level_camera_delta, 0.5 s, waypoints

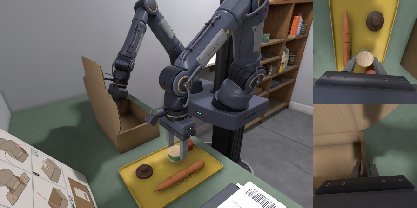R -226 386 751, -33 92 -22, -56 -1 83, 24. L 39 375 449, 0 100 0, -55 0 84, 51. Base. Camera 1205, -3 43 90, 100 6 0

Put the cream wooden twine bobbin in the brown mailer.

R498401506500490504506 L443424545500500500490 B500500500
